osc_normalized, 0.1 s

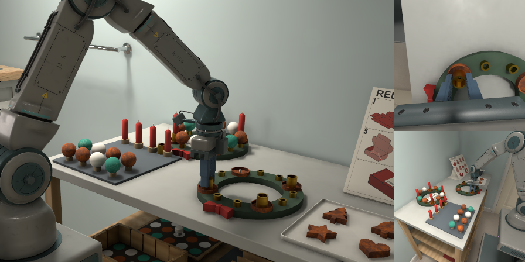R 469 -191 47, 1 -1 -100, 98 18 1, 25. Base. Camera -449 -787 491, 79 55 -28, 58 -82 3

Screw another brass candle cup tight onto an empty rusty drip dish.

[0.000, 0.000, 0.000, 0.000, 0.000, -0.013, 0.63, 0.000, 0.000, 0.000]
